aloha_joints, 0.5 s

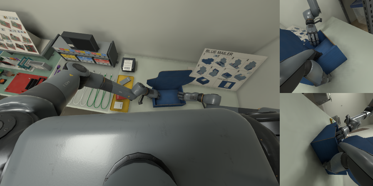R joints 4 76 -73 85 17 36 -23, 352 -373 822, 54 9 -83, 0 99 11, 5, tips 18 49 122, 26 70 124, 6 71 124, -15 72 122. L joints 58 20 -118 81 0 -8 60, 346 -121 817, 5 -4 -100, 0 100 -4, 37, tips 17 -33 123, 27 -88 124, 6 -84 124, -16 -82 121. Torso joints 839. Base. Head -3 69. Camera 104 -1 1568, 36 -2 -93, -5 -100 0
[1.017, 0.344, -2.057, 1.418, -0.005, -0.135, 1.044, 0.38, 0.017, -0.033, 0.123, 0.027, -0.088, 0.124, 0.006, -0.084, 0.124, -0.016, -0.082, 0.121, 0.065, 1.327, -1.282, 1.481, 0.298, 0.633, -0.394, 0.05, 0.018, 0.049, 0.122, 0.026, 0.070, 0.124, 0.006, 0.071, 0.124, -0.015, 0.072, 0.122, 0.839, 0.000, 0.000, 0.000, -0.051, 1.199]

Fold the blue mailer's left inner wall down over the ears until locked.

[1.017, 0.336, -2.065, 1.406, 0.003, -0.133, 1.045, 0.01, 0.020, -0.060, 0.112, 0.025, -0.068, 0.123, 0.006, -0.075, 0.123, -0.016, -0.078, 0.121, 0.038, 1.298, -1.261, 1.450, 0.311, 0.657, -0.458, 0.00, 0.019, 0.062, 0.116, 0.026, 0.065, 0.123, 0.006, 0.067, 0.123, -0.015, 0.069, 0.121, 0.838, 0.000, 0.000, 0.000, -0.052, 1.199]
